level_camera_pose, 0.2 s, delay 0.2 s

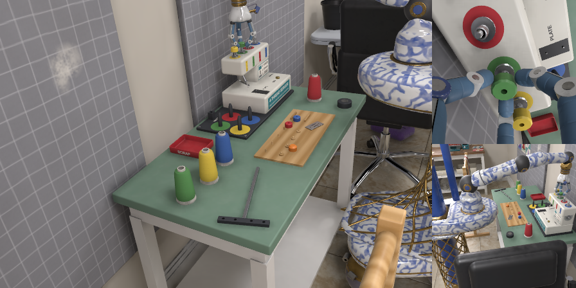R 57 473 1620, -1 100 -1, 12 -1 -99, 27, tips 0 -22 145, 19 11 145, -17 13 146. Base. Camera 1470, -5 50 87, 100 10 0
R514618655499600499512499401027t500500500i500500500m500500500 B500500500

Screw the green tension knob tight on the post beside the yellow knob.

R514618655500600499583500444030t500499501i501500501m498500501
